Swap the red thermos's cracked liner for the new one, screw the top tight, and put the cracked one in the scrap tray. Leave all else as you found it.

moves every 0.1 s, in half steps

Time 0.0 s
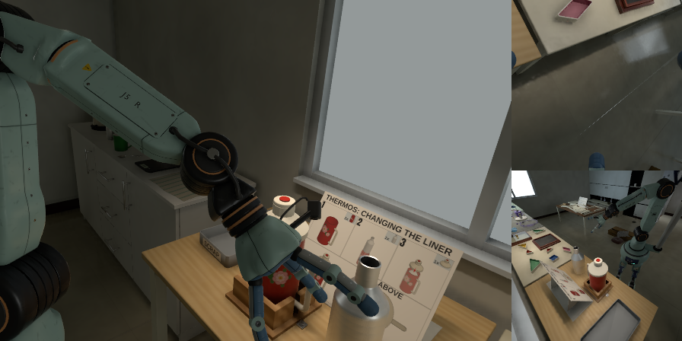C521 R525587335563568462474472408142t500418647i571541647m429541647e407509374

Rt500501500i499500500m501500500
R505500509502500499500t500512500i490494500m510494500
R515498522508502498500
R528496543513502496500t500511499i491495499m509495499
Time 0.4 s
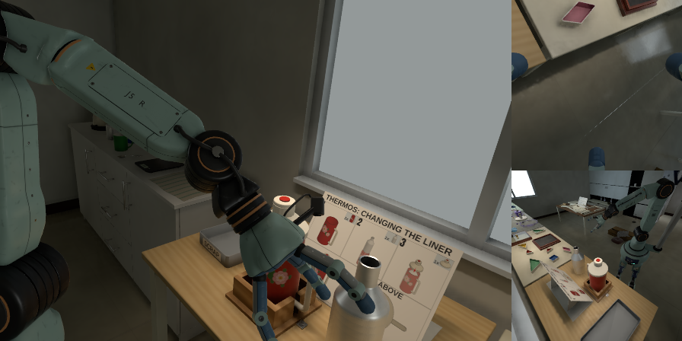C521 R527587338564568464473476407126t500429647i561535647m439535647e408509374

R542494566520504496500t500507499i491495499m509495499
R547494584527504498500t500506500i490495500m510495500
R548492592529506499500t500505500i490494500m510494500
R545492597530506503500t500506500i489494500m511494500
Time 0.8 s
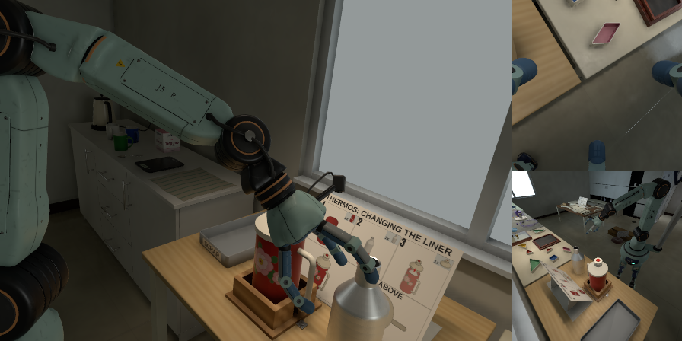C521 R537585357563573475469494405105t500437647i551530647m449530647e415509372

R541492602531506505500t500507500i490494500m510494500
R533490603530508509500t500508500i496497500m504497500
R527490605530508514500t500508500i496498500m504498500
R519492605528508516500t500508500i498499500m502499500
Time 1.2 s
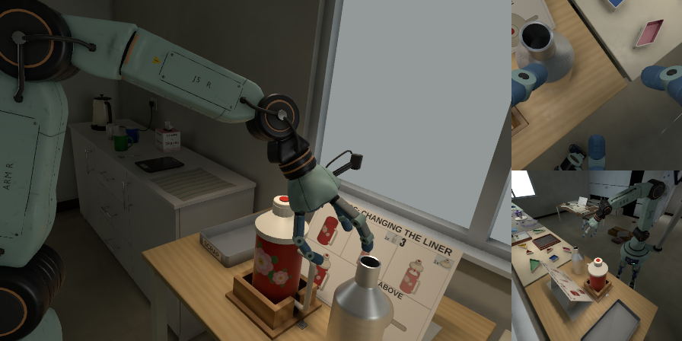C521 R544584377557581486463510408089t500445647i544525647m456525647e425510374

R512492605527510519500t500501500i494496499m506496499
R505490608524512522500t500511499i480488496m520488496
R499492609522512524500t500504500i496497500m504497500
R491494610519512526500t500502500i505503501m495503501
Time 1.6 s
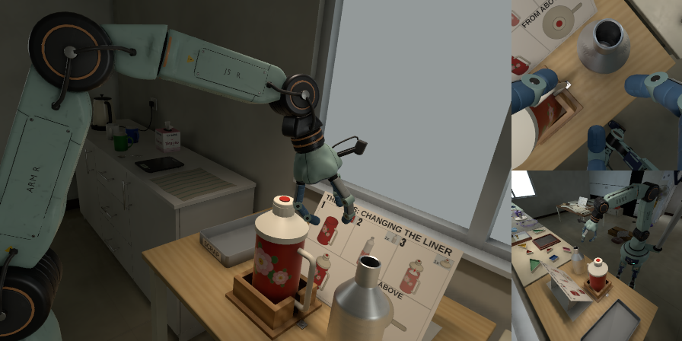C521 R544582404540592498451520415065t500454646i533519645m467519645e435513378

R483496606515514529500
R476498604512516532500
R472500603510516532500
R467500601506516532500
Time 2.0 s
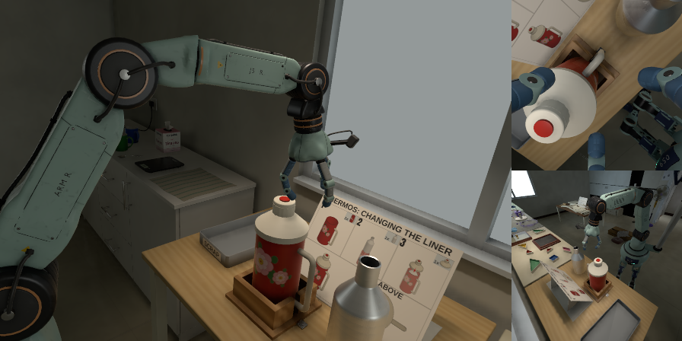C521 R538582428518598502437513423081t500451646i542524647m458524647e447520386

R464500593502514533500
R469500575498512528500
R476502552498510520500
R486502530499506511500
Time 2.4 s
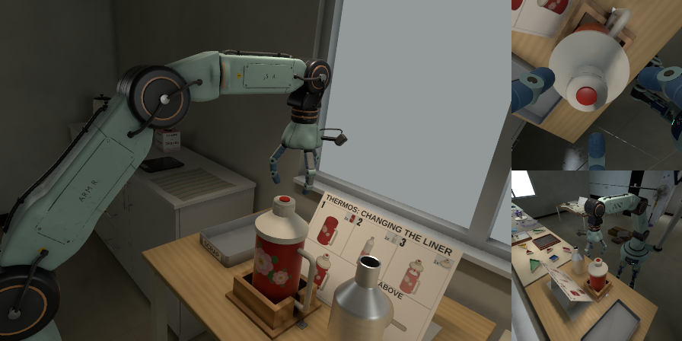C521 R531582442501600500430501429082t500451646i542524647m458524647e457529395

R495500510
R498500501501500502500
hold
hold
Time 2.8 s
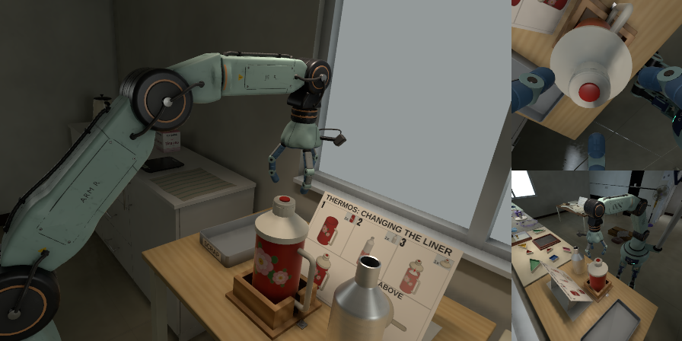C521 R531582443500600500429500429082t500451646i542524647m458524647e458530396

R499506503
R492516507
R485532511
R478548515
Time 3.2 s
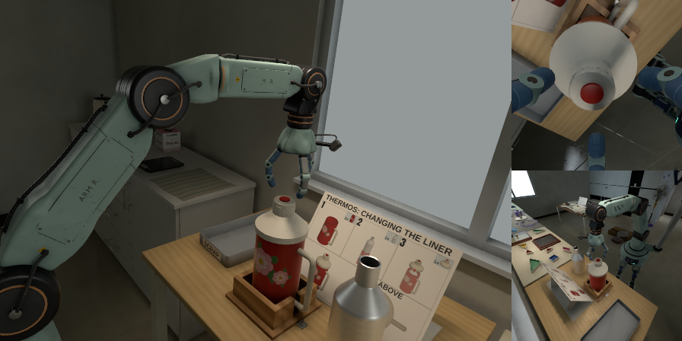C521 R528587445500600500429500429082t500451646i542524647m458524647e457529396

R480554515
R488552508
R495544504
R498536501
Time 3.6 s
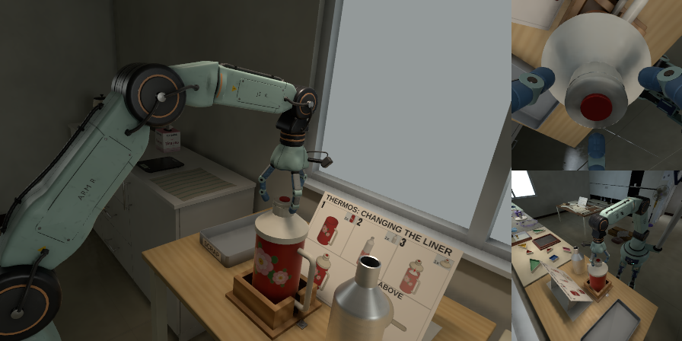C521 R526598446500600500429500429082t500451646i542524647m458524647e455528397

R500522500
R500508500
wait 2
Rt500505500i496498500m504498500
R500500500500498500500
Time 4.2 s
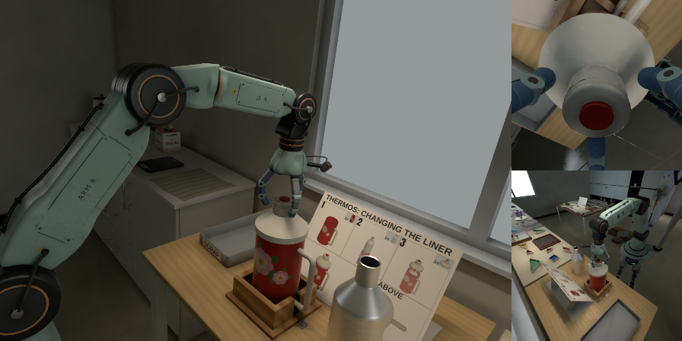C521 R526600446500600500430500429078t500453646i541524647m459524647e455528397

Rt500505500i496498500m504498500
Rt500505500i496498500m504498500
R499500498500498500500t500505500i496497500m504497500
Rt500505500i496497500m504497500
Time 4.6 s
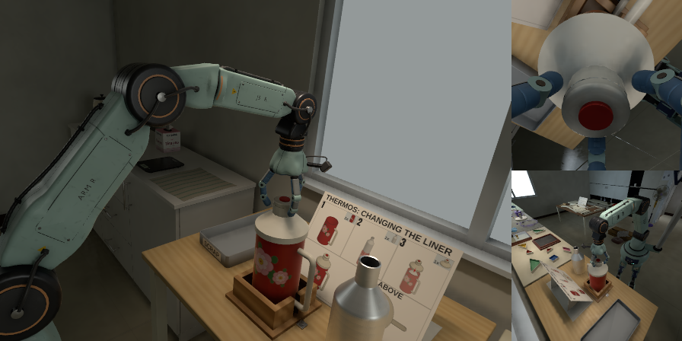C521 R526600446500600500431500428067t500459647i536521647m464521647e455528397

Rt500505500i496497500m504497500
R498500501500498500500t500505500i495498500m505498500
Rt500505500i495498500m505498500
Rt500505500i495498500m505498500
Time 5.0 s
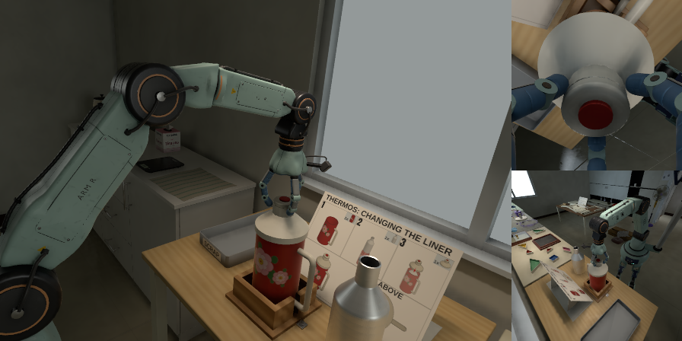C521 R526600446500600500431500427056t500464647i531518647m469518647e455528397

R500500500500498500500t500499500i495497500m505497500
Rt500499500i495497500m501499500
Rt500508498i492495497m508495497
R500500500500494500500t500521493i478487490m523487490
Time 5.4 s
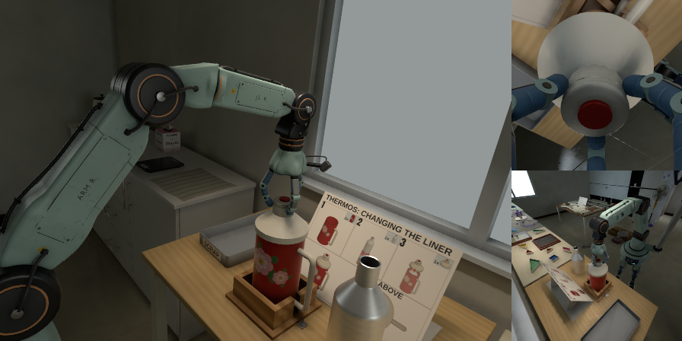C521 R526600446500600500432500426053t500465647i529517647m470517647e455528397

R501500502500472500500t500531487i465480480m536480480
R500498500500446500500t500532486i463478477m538479477
R500498500502418499500i465476477m539480477
R500498500502400499500i468475478m541483476
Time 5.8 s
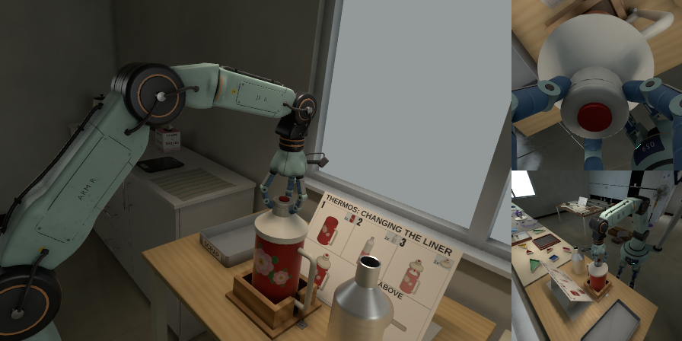C521 R526600446500600500473500404050t500467646i525519646m468514646e455528397

R498496501500394500500m541484477
R500496500500390500500i468475478m541483477
R500496500500390500500
R500496500500392500500
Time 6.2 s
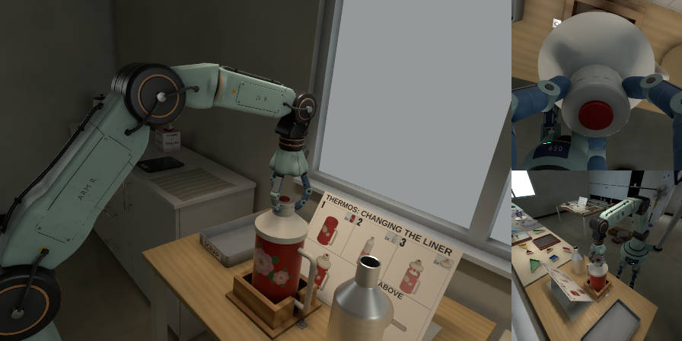C521 R526600446500600500553500415050t500467646i528517646m472517646e455528397

R500498500500394500500
R500498500500392500500
R500496500500392500500t500531486i464478478m536480478
R502496499500394500500
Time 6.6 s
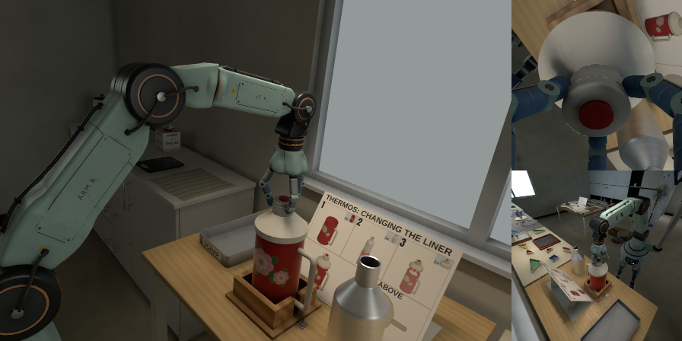C521 R526600446500600500598500480050t500467646i529517646m472517646e455528397

R502496499500394500500
R500498500500394500500
R500498500500392500500
R500496500500392500500
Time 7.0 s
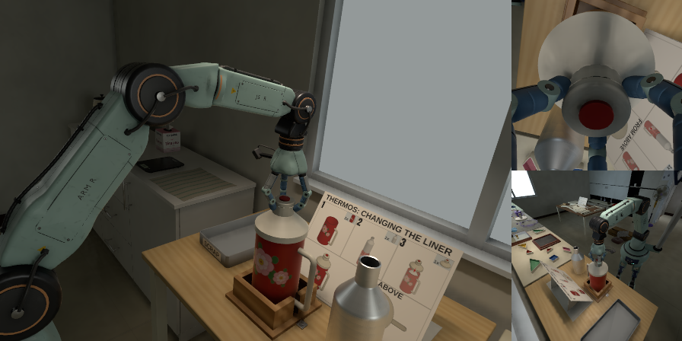C521 R526599446500600500582500558050t500467646i528517646m472517646e455528397

R500496500500392500500
R500496500500392500500
R499496498500394500500
R499496498500394500500
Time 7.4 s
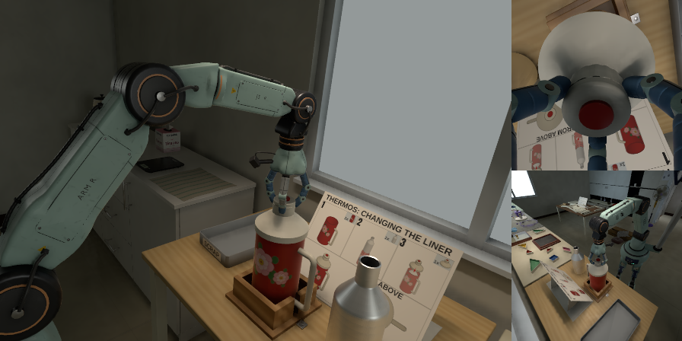C521 R526599446500600500525500597050t500467646i528517646m472517646e455528397

R500496500500392500500
R500498500500392500500
R500498500500392500500
R500496500499392498500
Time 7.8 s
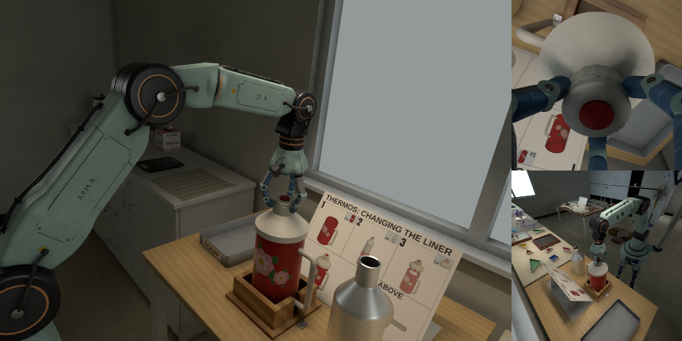C521 R526599446500600500437500578050t500467646i528517646m472517646e455528397

R500496500501394497500
R499496498502392499500
R499496498500392500500
R500496500500396500500
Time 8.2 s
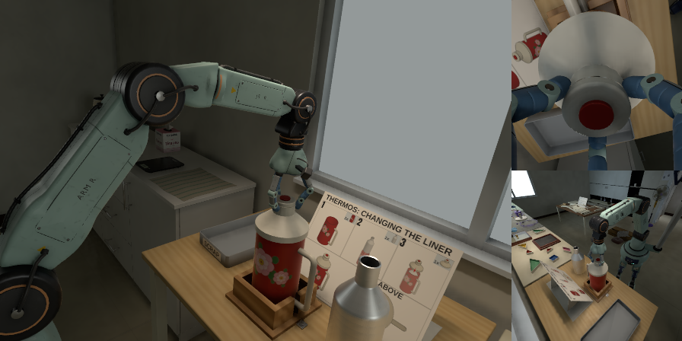C521 R526599446500600500400500508050t500467646i528517646m472517646e454528396

R500498500500406500500
R500496500500422500500
R500496500500454500500
hold
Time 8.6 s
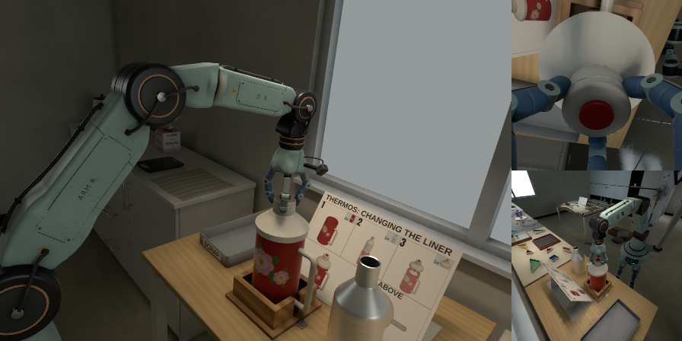C521 R526599446500600500407500462050t500467646i528517646m472517646e455528397

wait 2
Rt500516495i480488492m520489492
Rt500501500i499500500m501500500
R500498500500502500500t500498500i502501500m498501500
R500498500500508500500t500496500i503502500m497502500
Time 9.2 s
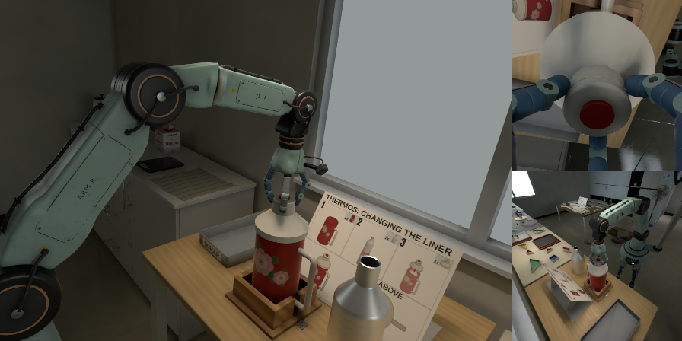C521 R526599446500600500407500464055t500465646i531519647m470519647e455528397

R501500497500532500500t500494500i505502500m495502500
R501500497500560500500t500494500i505502500m495502500
R500500500500584500500t500497500i503501500m496501500
R498500501500600500500m498500500
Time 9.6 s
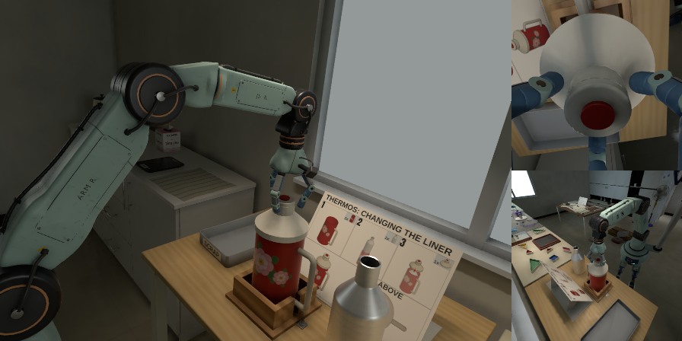C521 R526599446500600500401500514065t500459646i535520647m465521647e455528396

R498500501500604500500
R500500500500606500500
R502500499500606500500
R500500500500606500500
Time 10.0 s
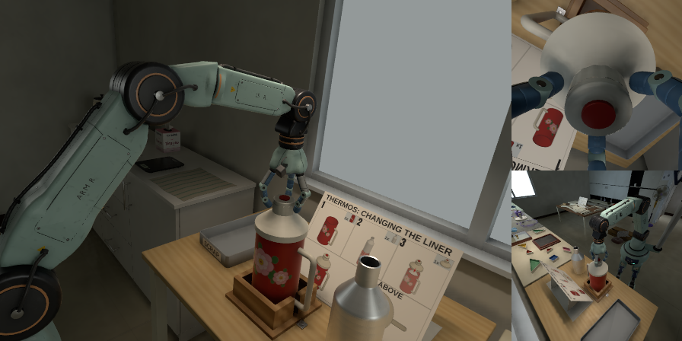C521 R526599446501600500442500581065t500459646i535520647m465520647e454528396

R500500500500606500500
R501502502500606500500
R501502502501606502500
R500500500501606502500
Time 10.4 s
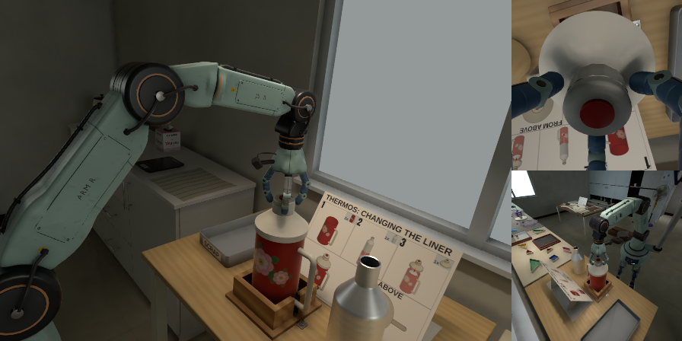C521 R526599446500600500518500598065t500459646i535520647m465520647e454528397

R499498498500606500500
R500500500500608500500
R500500500500606500500
R500500500500606500500
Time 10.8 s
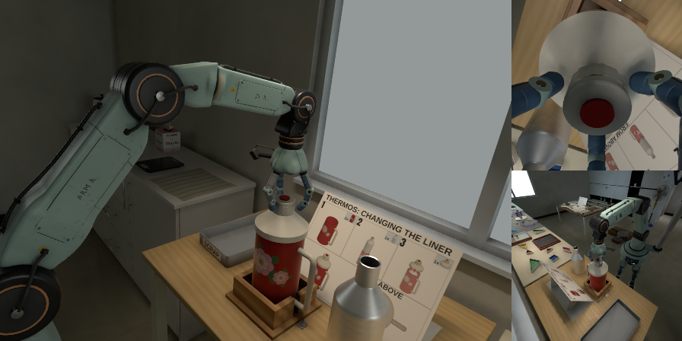C521 R526599446500600500584500555065t500459646i535520647m465520647e454528397

R500500500500608500500
R500500500501608502500
R500500500501606502500
R500500500500604500500
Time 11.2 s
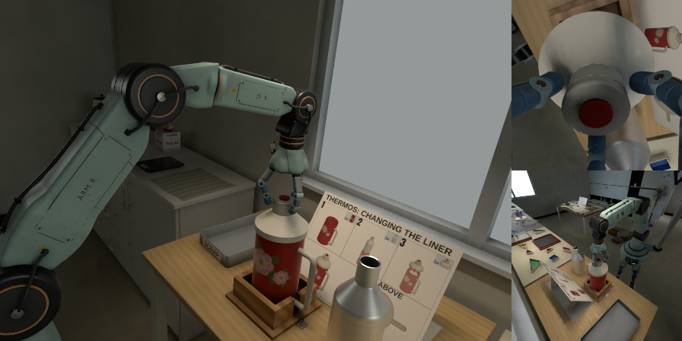C521 R526599446500600500597500476065t500459646i535520647m465520647e455528397

R500500500500608500500
R500500500500606500500
R500500500500608500500
R500500500500608500500
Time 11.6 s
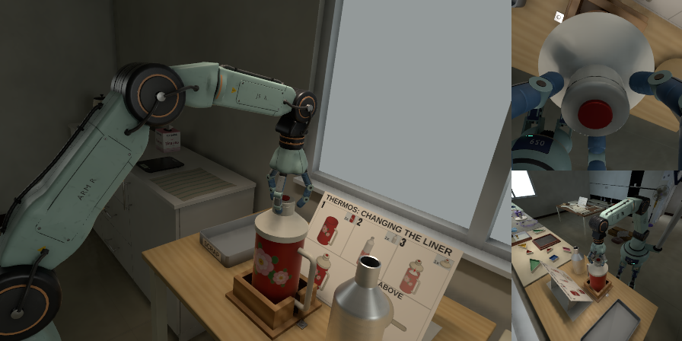C521 R526599446500600500549500413065t500459646i535520647m465520647e455528397

R500500500500606500500
R500500500498606501500
R500500500498606501500
R500500500500604500500
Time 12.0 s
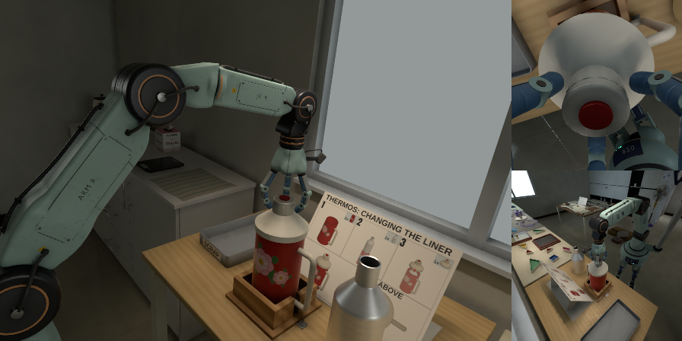C521 R526599446500600500481500402065t500459646i535520647m465520647e455528397

R500500500500592500500
R500500500500574500500
R500500500500544500500
hold
